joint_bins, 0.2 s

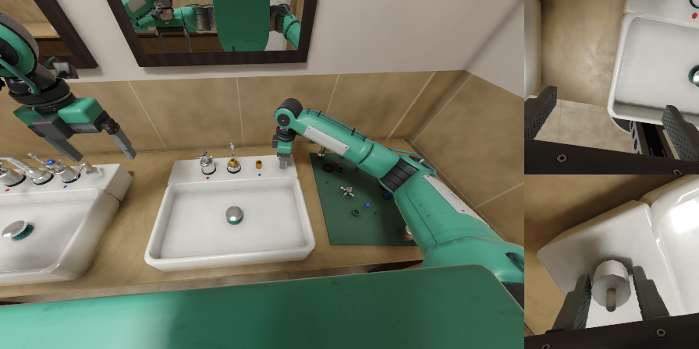R joints 64 28 -64 95 68 -104 162, 606 -124 126, -1 -1 -100, -97 23 0, 43. L joints 102 68 -77 122 -73 108 -123, 446 333 351, 0 0 -100, 0 -100 0, 110. Torso joints 643. Base. Camera 132 -5 628, 63 -5 -77, -8 -100 0

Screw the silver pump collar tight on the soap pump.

132 130 121 128 131 133 62 115 128 128 128 128 128 128 128 255 128 128 128 128
